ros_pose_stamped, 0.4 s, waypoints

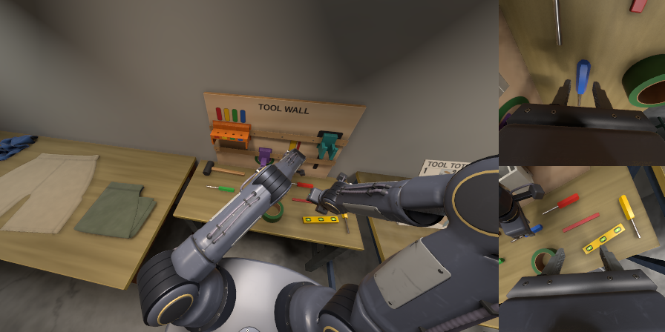R 418 -203 945, 43 -4 -90, -31 -94 -10, 68. L 582 -27 806, -1 34 -94, -100 -2 0, 42. Base. Camera 50 12 1548, 64 11 -76, 17 -99 0
right_pose: {position: {x: 0.4178, y: -0.2031, z: 0.9447}, orientation: {x: -0.961, y: 0.165, z: -0.219, w: 0.016}}
right_gripper: {position: 0.0680}
left_pose: {position: {x: 0.5816, y: -0.0267, z: 0.8056}, orientation: {x: -0.704, y: 0.689, z: 0.122, w: 0.121}}
left_gripper: {position: 0.0420}
base: {forward: 0.0000, left: 0.0000, turn_left: 0.000}

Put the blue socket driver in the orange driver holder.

right_pose: {position: {x: 0.4181, y: -0.2029, z: 0.9446}, orientation: {x: -0.961, y: 0.165, z: -0.219, w: 0.016}}
left_pose: {position: {x: 0.5809, y: -0.0170, z: 0.7796}, orientation: {x: -0.701, y: 0.692, z: 0.123, w: 0.121}}
base: {forward: -0.0001, left: -0.0001, turn_left: 0.000}
